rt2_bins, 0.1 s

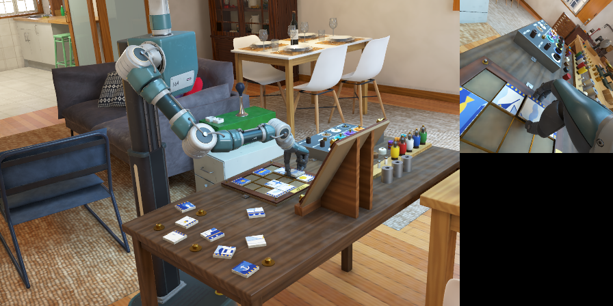R 431 255 814, -1 -1 -100, 21 98 -1, 50, tips 15 14 124, 24 79 125, 6 79 125, -10 43 56, -22 42 51. Base. Camera 1354 -1438 1605, -55 76 -34, 82 56 -7

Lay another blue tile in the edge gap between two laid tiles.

0 128 128 128 128 128 128 161 128 128 128 128 128 128 128 128 128 128 128 128 128 128 128 128 128 128
